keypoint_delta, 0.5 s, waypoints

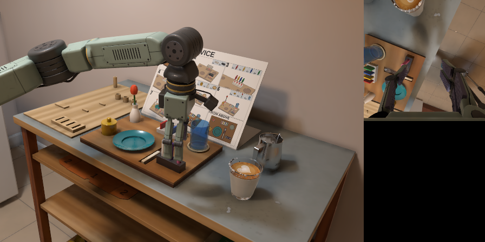R 14 403 717, 2 99 10, -27 10 -96, 75. Base. Camera 546, 2 43 90, 100 -6 0

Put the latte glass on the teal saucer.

R538509488504510505488492447 B501500500
